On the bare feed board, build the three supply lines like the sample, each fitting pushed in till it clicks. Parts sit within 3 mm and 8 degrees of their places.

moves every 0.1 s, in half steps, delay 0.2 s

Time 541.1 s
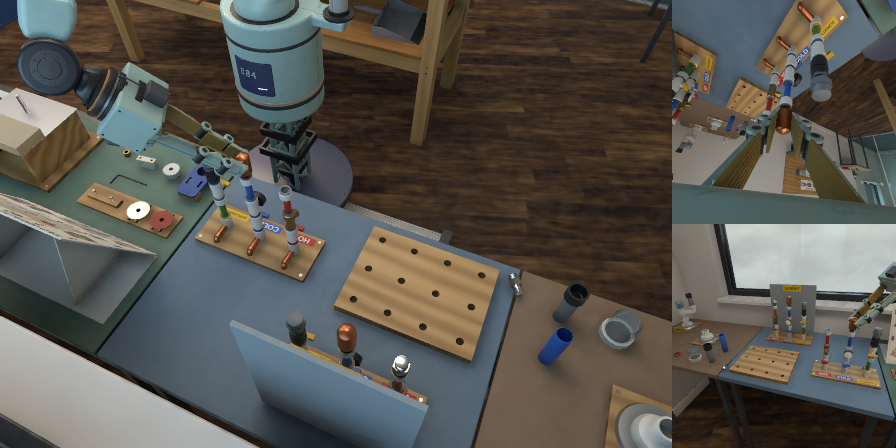C552 R447673425571570507489501599028e410522490

R500500500499500498514
hold
hold
hold
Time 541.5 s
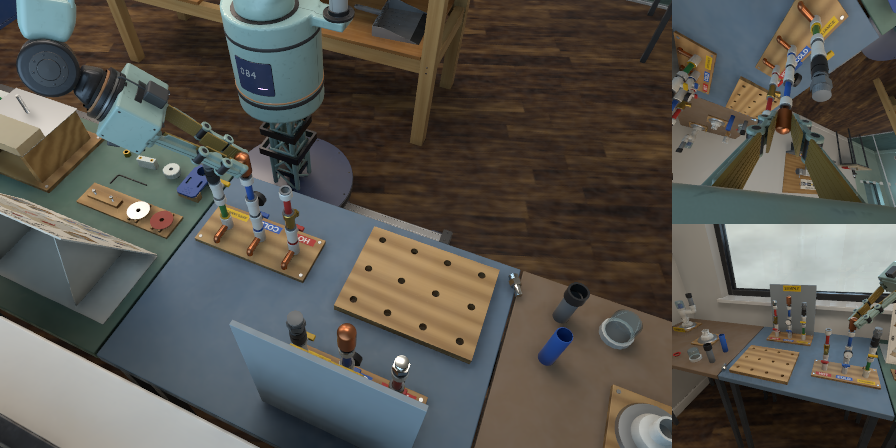C552 R447673425571569508489501599028e410523490

hold
hold
hold
R496494500
R490484499
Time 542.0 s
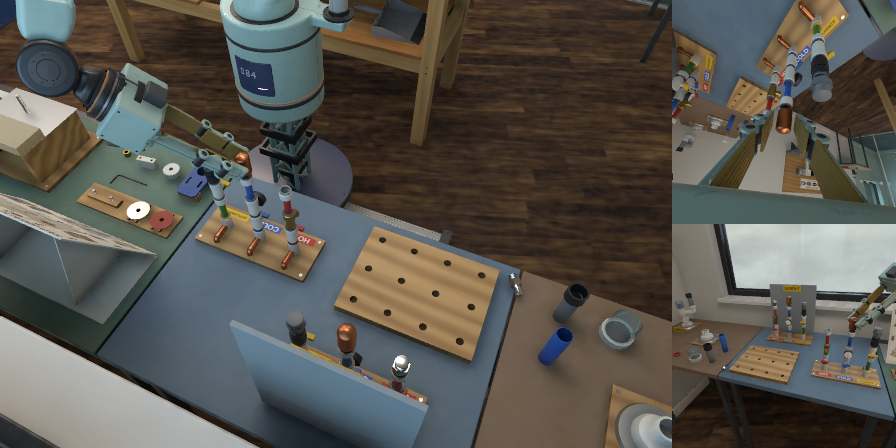C552 R447673425572569508489501599042e410523490

R479464496499500503500
R473448493498496508490
R484438479493486525500
R507442464492478542500
